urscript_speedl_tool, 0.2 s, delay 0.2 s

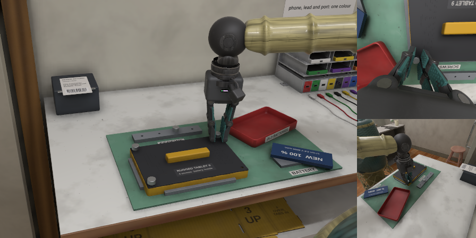R 118 464 814, 0 100 -2, -100 0 -3, 16. Camera 513, 2 47 88, 100 -5 0

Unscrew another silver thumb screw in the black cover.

speedl(in_tool([0.000, -0.002, 0.000, 0.01, 0.01, -1.85]), a=5)
rq_move(239)
